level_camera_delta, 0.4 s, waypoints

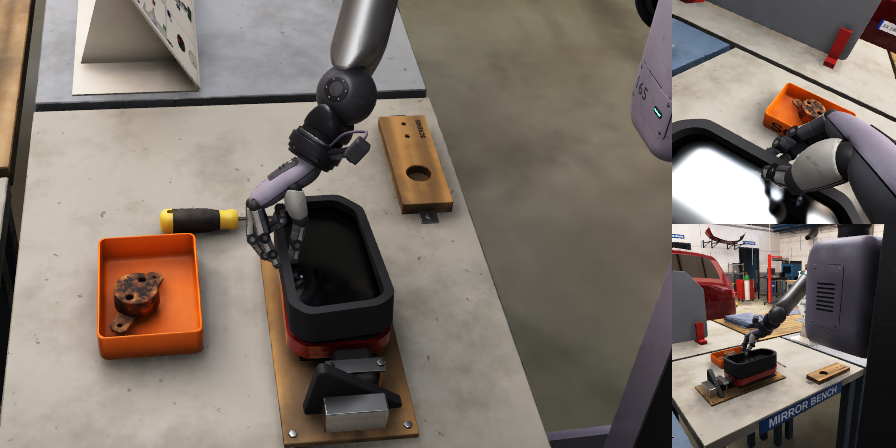R -14 874 917, 16 86 -49, -98 11 -14, 5, tips 12 29 105, 21 46 106, 4 47 105, -9 36 47. Base. Camera 969, 4 67 74, 100 -6 0

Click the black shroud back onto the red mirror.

R503502501499500506495t504523491i497488495m501491496r500500500 B499500500
